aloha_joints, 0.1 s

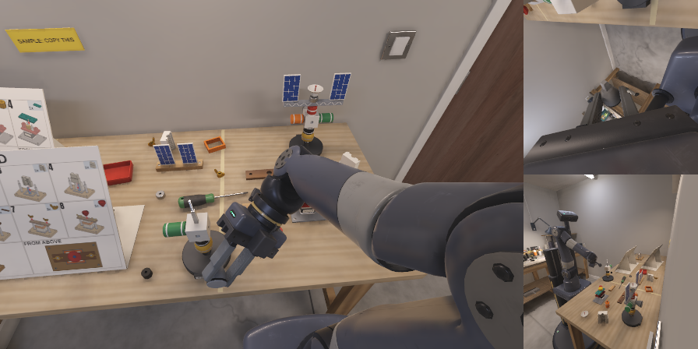R joints -13 2 120 48 89 164, 197 204 1074, -49 65 -58, 1 -66 -75, 32. Torso joints 484. Base. Head -5 47. Camera 19 147 1510, 68 -6 -73, -9 -100 0
[-0.230, 0.036, 2.086, 0.844, 1.550, 2.860, 0.29, 0.484, 0.000, 0.000, 0.000, -0.087, 0.820]

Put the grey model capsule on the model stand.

[-0.277, 0.134, 2.034, 0.870, 1.492, 2.852, 0.00, 0.484, 0.000, 0.000, 0.000, -0.086, 0.820]
